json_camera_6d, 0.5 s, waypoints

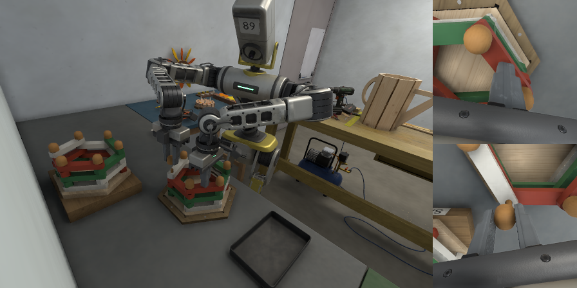R -147 49 702, -9 87 48, 84 32 -43, 25. L -36 120 668, -9 87 48, -53 37 -76, 0. Base. Camera 553, 9 -87 -48
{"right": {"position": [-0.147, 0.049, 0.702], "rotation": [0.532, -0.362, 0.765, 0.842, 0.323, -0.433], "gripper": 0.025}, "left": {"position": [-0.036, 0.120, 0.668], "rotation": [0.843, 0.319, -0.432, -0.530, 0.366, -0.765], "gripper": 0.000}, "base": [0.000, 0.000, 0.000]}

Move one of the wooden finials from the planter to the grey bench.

{"right": {"position": [-0.213, 0.058, 0.781], "rotation": [0.533, -0.366, 0.762, 0.841, 0.322, -0.433], "gripper": 0.015}, "left": {"position": [-0.020, 0.070, 0.659], "rotation": [0.844, 0.318, -0.433, -0.530, 0.368, -0.764], "gripper": 0.040}, "base": [0.000, 0.000, 0.000]}
